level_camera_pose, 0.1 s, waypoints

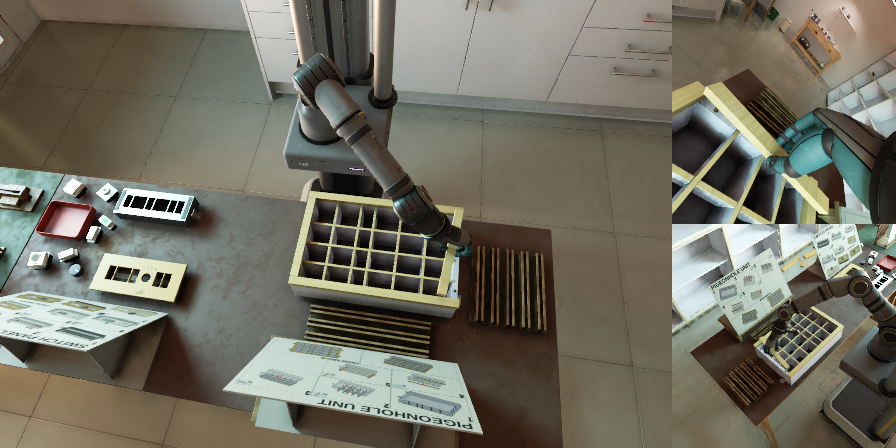R 199 948 423, -1 100 0, 97 1 -26, 15, tips 14 25 104, 17 53 105, 4 53 106. Base. Camera 1079, -7 88 47, 100 8 0
R550737356499600500597501474015t500500500i500500500m500500500 B500500500

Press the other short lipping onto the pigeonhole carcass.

R555742356500600500598500482000t501513496i500492498m500496498
